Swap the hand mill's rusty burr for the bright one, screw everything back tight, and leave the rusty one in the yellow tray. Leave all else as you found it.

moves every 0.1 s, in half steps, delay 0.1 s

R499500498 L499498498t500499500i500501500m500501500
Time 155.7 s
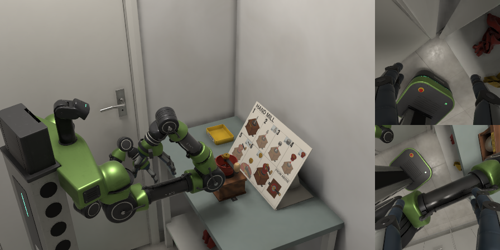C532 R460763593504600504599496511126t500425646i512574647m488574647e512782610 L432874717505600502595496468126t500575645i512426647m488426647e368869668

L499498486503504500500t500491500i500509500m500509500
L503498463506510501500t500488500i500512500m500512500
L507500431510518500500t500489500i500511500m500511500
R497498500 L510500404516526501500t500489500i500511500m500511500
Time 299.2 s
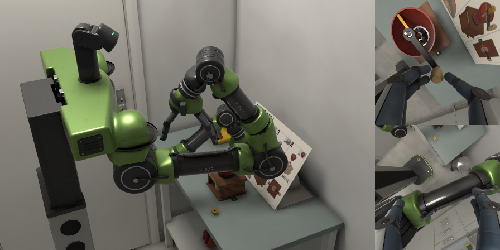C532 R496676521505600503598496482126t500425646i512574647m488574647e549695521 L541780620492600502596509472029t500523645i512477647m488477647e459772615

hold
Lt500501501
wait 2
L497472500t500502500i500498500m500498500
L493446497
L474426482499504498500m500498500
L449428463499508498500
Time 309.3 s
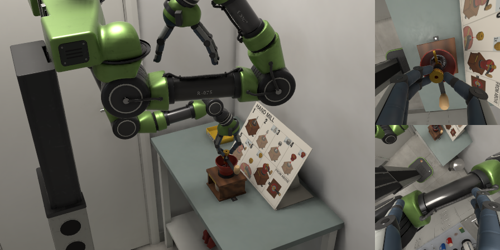C532 R496615521505600503598496482126t500425646i512574647m488574647e549634521 L532776642495600499599505511018t500518645i512483646m488482646e434721616

L498506501t500481492
L497514500i500517494
L497518500
L497518500
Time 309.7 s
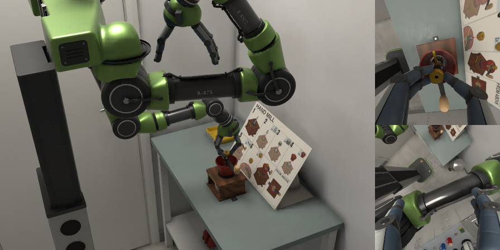C532 R496615521505600503598496482126t500425646i512574647m488574647e549634521 L532779642495600499599505511018t500518645i512484647m488483646e434721616

hold
L497504500500524500500
L497500500498568501500
L497500500498608501500
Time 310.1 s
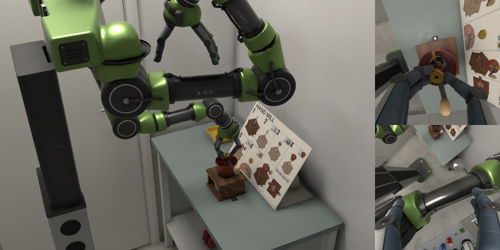C532 R496615521505600503598496482126t500425646i512574647m488574647e549634521 L532780641495600500600505499018t500518645i512484647m488483646e434720616

L497500500500634500500
L496500498499644498500
L496498498498646497500
L496498498496648498500
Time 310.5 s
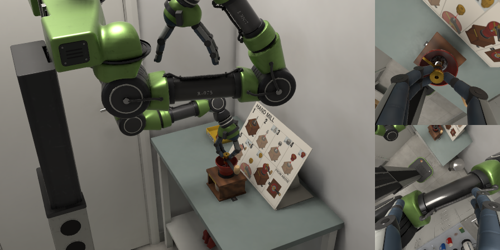C532 R496615520505600503598496482126t500425646i512574647m488574647e549634521 L532780641495600504573506432017t500518645i512484647m488483646e441719620

L497498500497648500500
L497498500498648501500
L497498500498648501500
L496498498497622502500
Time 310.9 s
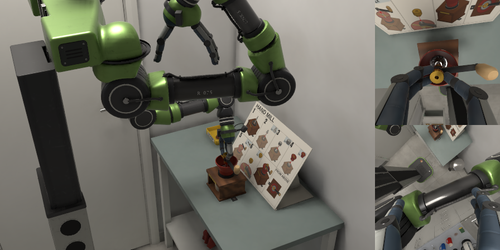C532 R496615521505600503598496482126t500425646i512574647m488574647e549634521 L532780641500600506500506400017t500518645i512484646m488483646e451714624

L497498500497580502500
hold
hold
hold
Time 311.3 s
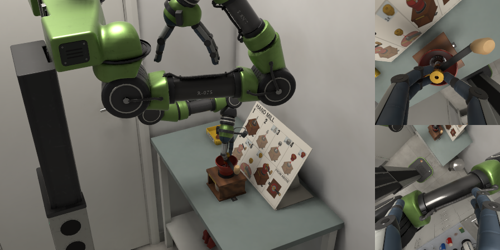C532 R496615521505600503598496482126t500425646i512574647m488574647e549634521 L531780641501600505467505406017t500518645i512484647m488483646e456712625

hold
L497498500t500485494i500512495m500512495
L497498500500492497500t500495499i500504499m500504499
L497498500500454497500t500501500i500499500m500499500
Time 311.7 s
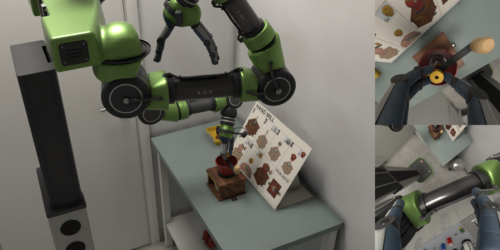C532 R496615521505600503598496482126t500425646i512574647m488574647e549634521 L531780641501600505468505405019t500519645i512483647m488482646e456712625

L498498501500412497500t500502500i500498500m500498500
L500498500500378500500t500503500i500497500m500497500
L500498500500362500500t500503500i500496500m500497500
L499498498499356498500m500497500
